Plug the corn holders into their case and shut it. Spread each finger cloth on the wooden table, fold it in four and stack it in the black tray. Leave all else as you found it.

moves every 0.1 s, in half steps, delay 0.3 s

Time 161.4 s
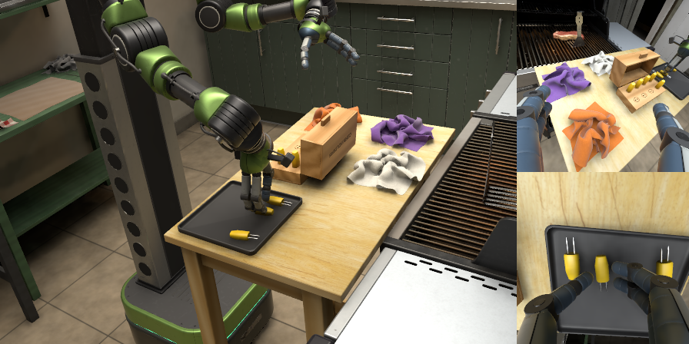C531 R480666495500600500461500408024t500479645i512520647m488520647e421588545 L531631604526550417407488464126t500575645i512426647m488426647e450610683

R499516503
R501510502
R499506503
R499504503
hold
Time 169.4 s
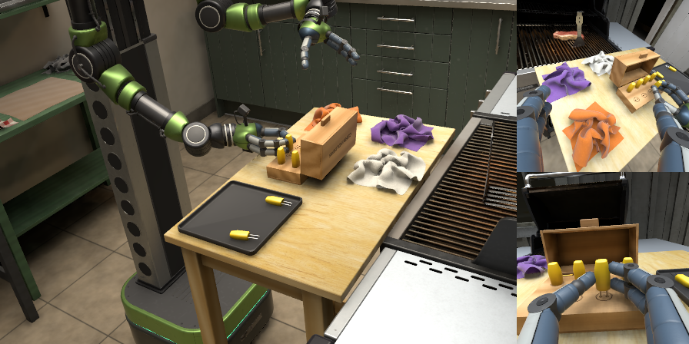C531 R497659546584500445445497416015t500483645i512515646m488515646e378610596 L531631604526550417407488464126t500575645i512426647m488426647e451610683

hold
hold
Rt500507498i500494498m500494498
Rt500502499i500498499m500498499
Rt500499500i500501500m500501500
Rt500498500i500502500m500502500
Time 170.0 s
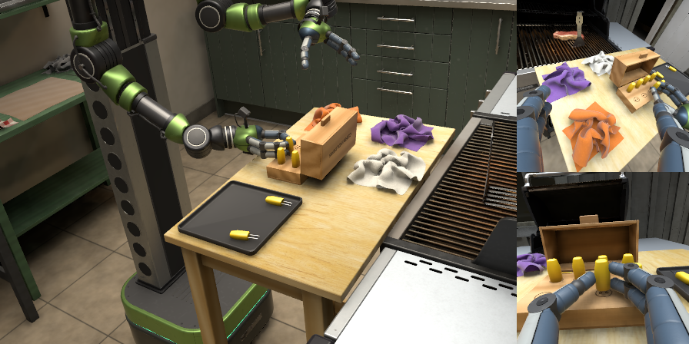C531 R497661546584500445445497416015t500483645i512515646m488515646e378610595 L531631604526550417407488464126t500575645i512426647m488426647e451610683

Rt500498500i500502500m500502500
Rm500502500
Ri500501500
Ri500502500m500502500
Rt500499500
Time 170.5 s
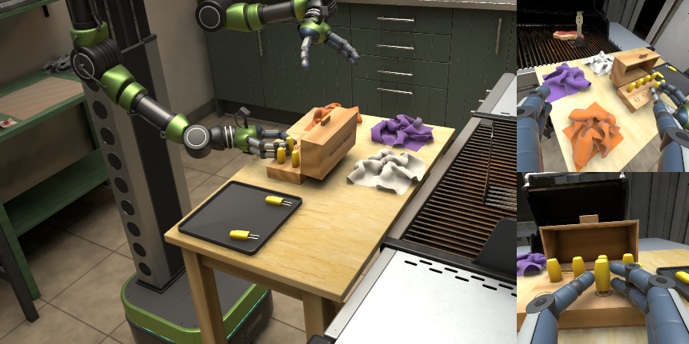C531 R497661546584500445445497416019t500481645i512517646m488517646e378610595 L531631604526550417407488464126t500575645i512426647m488426647e451610683

hold
hold
hold
R490498508
R480496515
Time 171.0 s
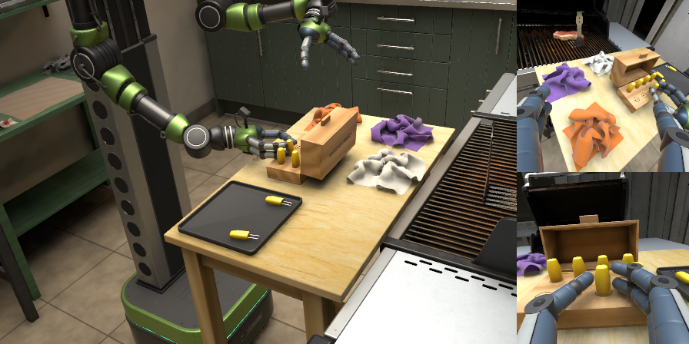C531 R497661546584500445445497416023t500479645i512519646m488519646e378610595 L531631604526550417407488464126t500575645i512426647m488426647e451610683

R469492521
R465486522m500501500
R461482521494496502500i500501500
R462480519490492503500
R473486513
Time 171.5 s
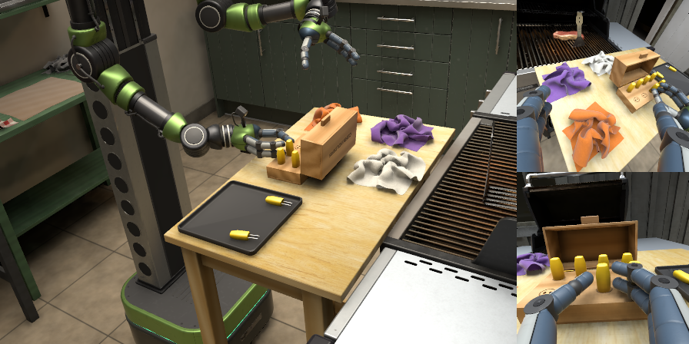C531 R494660548584500445445497416023t500479645i512520646m488519646e376609597 L531631604526550417407488464126t500575645i512426647m488426647e451610683

R484492508494496502500
hold
hold
hold
hold
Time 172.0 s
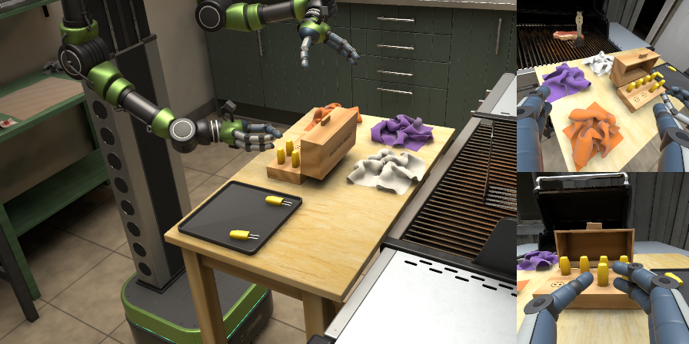C531 R488657551585499448448493415024t500479645i512520646m488520646e369608601 L531631604526550417407488464126t500575645i512426647m488426647e451610683

R491494499488490502500
R485492494475480506500
R480490490466474511500
R479490486464472512500
R479490480463470514500
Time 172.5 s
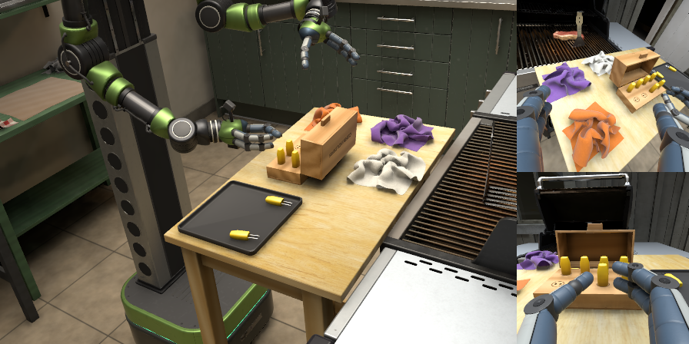C531 R488657552586499449449491414024t500479645i512520646m488520646e369608601 L531631604526550417407488464126t500575645i512426647m488426647e451610683

R477490476463470514500
R478490471463470514500
R479492469462470512500
R480490464462470512500
R479492463463470514500
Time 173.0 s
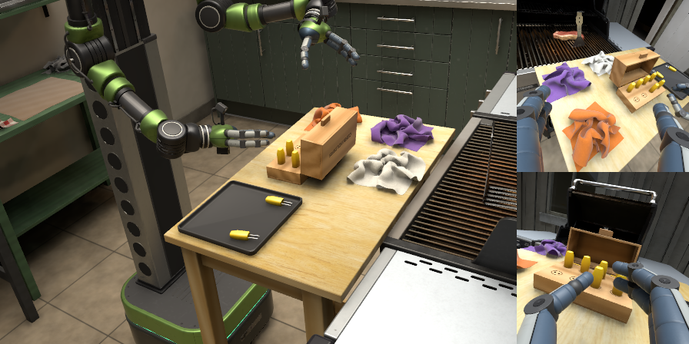C531 R484655549595495469469465412024t500479645i512520646m488520646e373608604 L531631604526550417407488464126t500575645i512426647m488426647e451610683

R478492459463470514500
R479492456465470514500
R481492454465470514500
R482492451463470514500
R481492449463470514500
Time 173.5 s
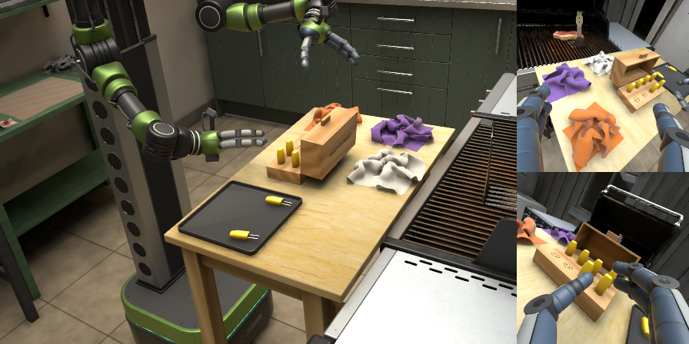C531 R480654542600499491493440421024t500479645i512520646m488520646e379609599 L531631604526550417407488464126t500575645i512426647m488426647e451610683

R483492449463470516500
R483494447465470516500
R484494446465470516500
R486494444465470516500
R486494444463468516500
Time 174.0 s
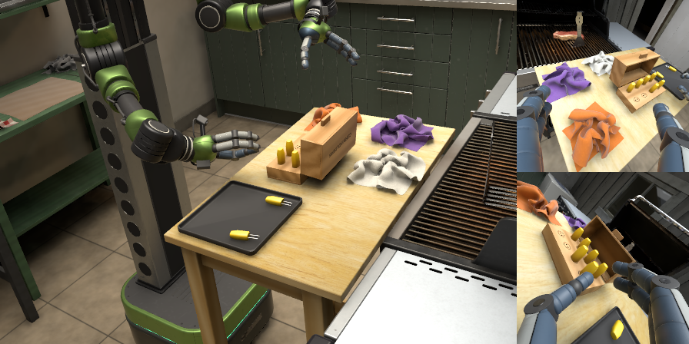C531 R476652532599510512515421440024t500479645i512520646m488520646e386610589 L531631604526550417407488464126t500575645i512426647m488426647e451610683

R488496443463468516500
R488496443464468518500
R488498443464470518500
R488498443464470518500
R489498442466470518500
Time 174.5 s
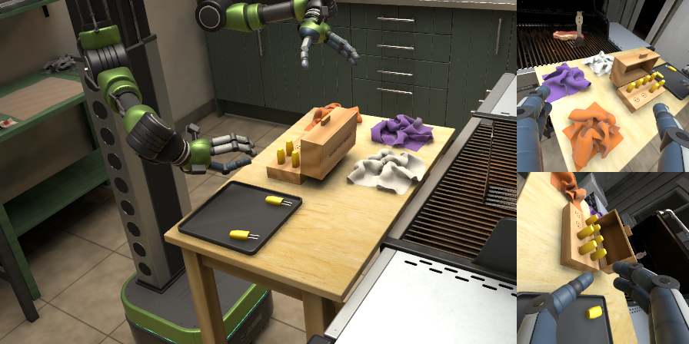C531 R473652521592526529535412468024t500479645i512520646m488520646e391608576 L531631604526550417407488464126t500575645i512426647m488426647e451610683

R489500442466470519500
R490500444466470519500
R490502444464470520500
R493502446464468520500
R493504446464468520500
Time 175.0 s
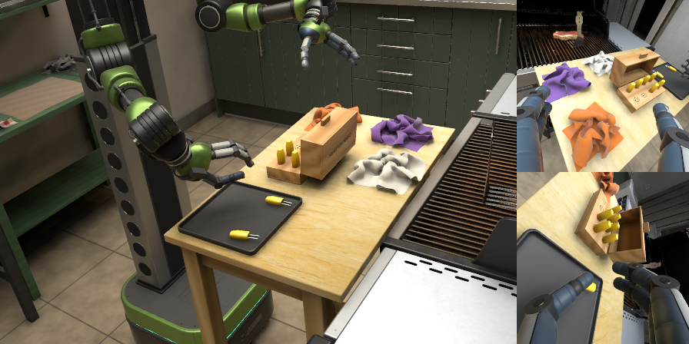C531 R471653508578548540551414502024t500479645i512520646m488520646e399604562 L531631604526550417407488464126t500575645i512426647m488426647e451610683

R495504447464470520500
R496506449465470522500
R497506453465470522500
R497506453465470522500
R498508456467470521500
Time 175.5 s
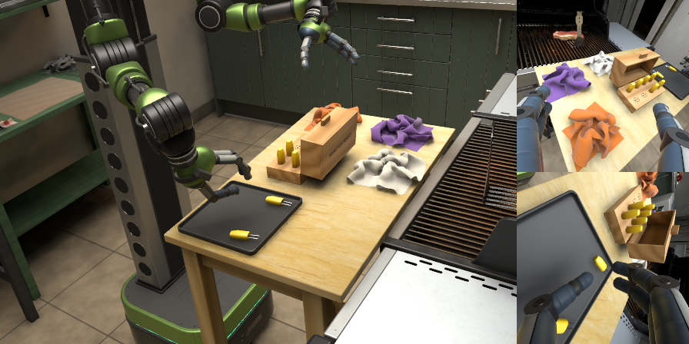C531 R469654497563566542558425532024t500479645i512520646m488520646e403600556 L531631604526550417407488464126t500575645i512426647m488426647e451610683

R499510458468470523500
R500512460466472524500
R501514464466472524500
R500514466466472524500
R503516470466470524500
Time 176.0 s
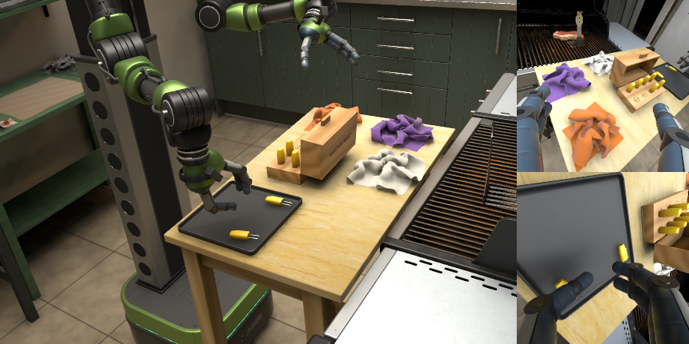C531 R468657487542583535558445560024t500479645i512520646m488520646e409597551 L531631604526550417407488464126t500575645i512426647m488426647e451610683

R504516473466470524500
R505520477468472525500
R505520484468474525500
R506520487470474525500
R506518494473478521500
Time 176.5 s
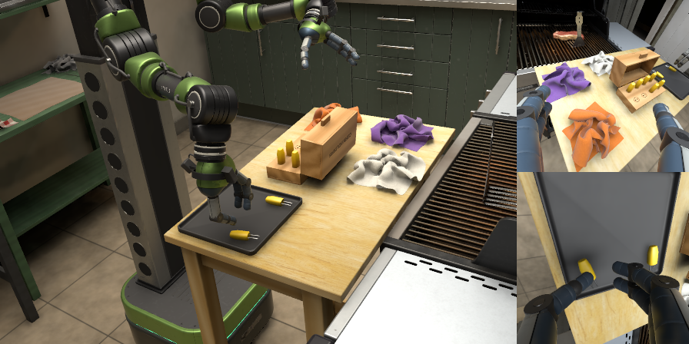C531 R468661479520596520550472582024t500479645i512520646m488520646e414595552 L531631604526550417407488464126t500575645i512426647m488426647e450610683

R505516496480482515500
R502510499486490509500
R500504500
hold
hold
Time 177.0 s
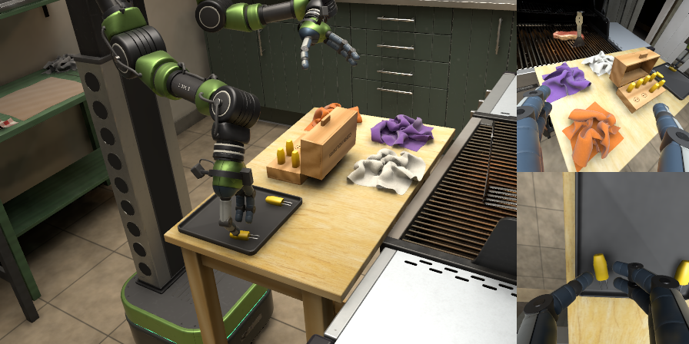C531 R469665475502600502536497593024t500479645i512520646m488520646e418595555 L531631604526550417407488464126t500575645i512426647m488426647e450610683

hold
R499506503500498500500
R499514503500496500500
R496520501500494500500
R496520501500494500500
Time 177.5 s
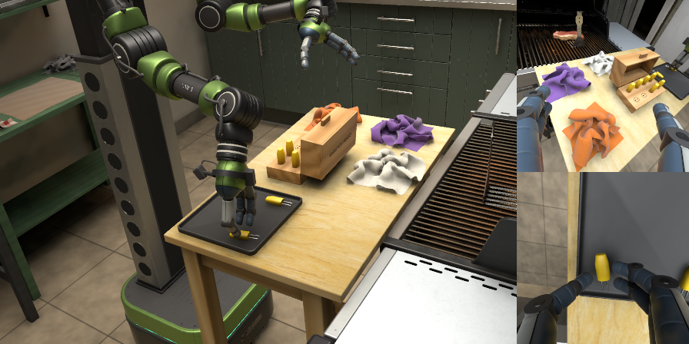C531 R469666475500600500535500594024t500479645i512520646m488520646e418595555 L531631604526550417407488464126t500575645i512426647m488426647e450610683

R498516501
R498510501
R498506501
R499504503
R499502503
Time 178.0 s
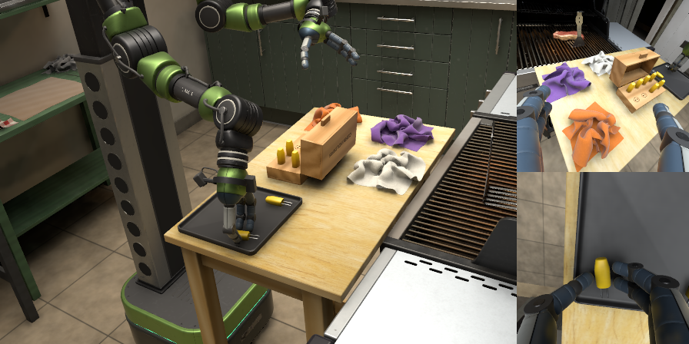C531 R469670475500600500532500595024t500479645i512520646m488520646e418595555 L531631604526550417407488464126t500575645i512426647m488426647e451610683

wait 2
Rt500503500i500497500m500497500
Ri500496500m500496500
Rt500504500m500496500
Rt500503500i500496500m500496500
Rt500499500i500496500m500496500
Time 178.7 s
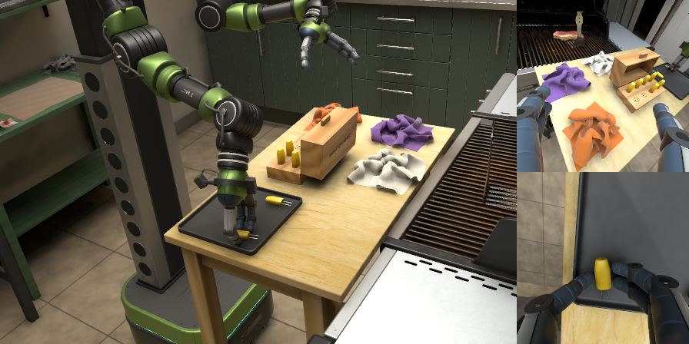C531 R469670475500600500532500595020t500481645i512518646m488518646e418595555 L531631604526550417407488464126t500575645i512426647m488426647e451610683

Rt500501500i500499500m500499500
Rt500506498i500497499m500497499
Rt500511496i500495497m500494497
Ri500493497m500493497
hold
Rt500509497i500492498m500492498
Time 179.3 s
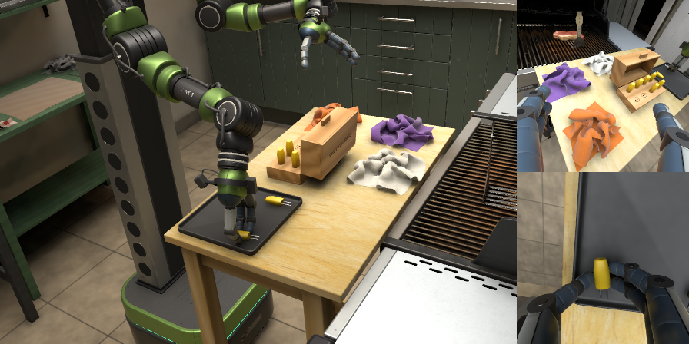C531 R469670475500600500532500595017t500482645i512516647m488516647e418595555 L531631604526550417407488464126t500575645i512426647m488426647e451610683

hold
hold
Rt500510496i500491497m500491497
Rt500511496
hold
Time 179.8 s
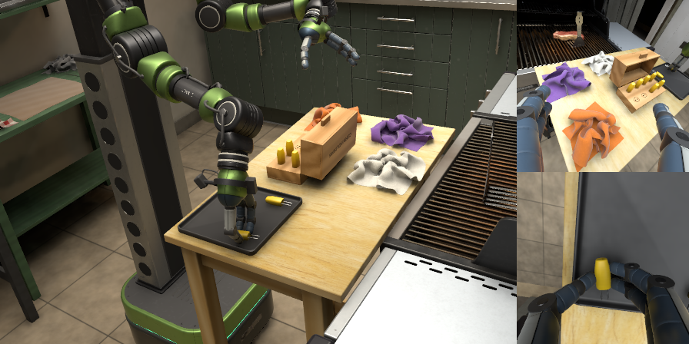C531 R469670475500600500532500595015t500484644i512516646m488516646e418595555 L531631604526550417407488464126t500575645i512426647m488426647e451610683

hold
R498484501
R496468501
R493458504506504494500
R489456510513510489500
R484460516522518482500
R481464519527522479500
R484476516522516482500
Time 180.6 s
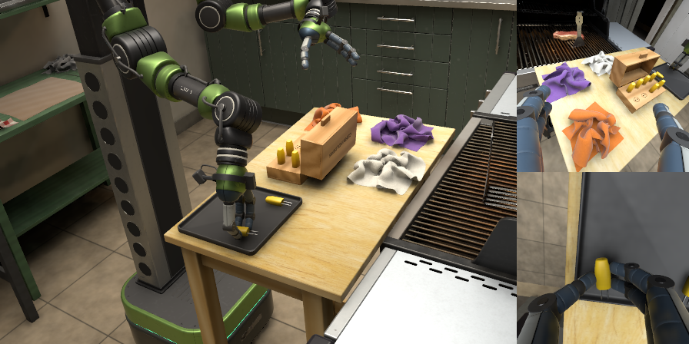C531 R469667475501600501532499595015t500484644i512516646m488516646e417596555 L531631604526550417407488464126t500575645i512426647m488426647e451610683

R490486509
hold
hold
hold
hold
